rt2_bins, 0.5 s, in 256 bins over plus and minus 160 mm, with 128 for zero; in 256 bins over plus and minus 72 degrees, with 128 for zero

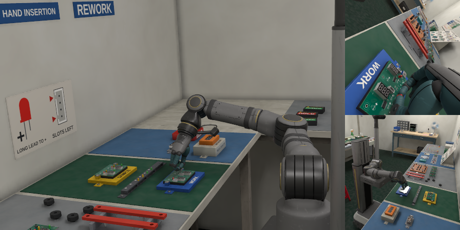R 492 -143 34, 18 5 -98, 0 100 5, 0, tips 15 31 90, 16 45 91, 6 36 58. Camera -210 995 527, 51 -83 -23, -86 -51 -7

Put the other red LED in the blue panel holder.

0 128 128 125 130 128 129 255 128 128 128 128 128 128 128 128 128
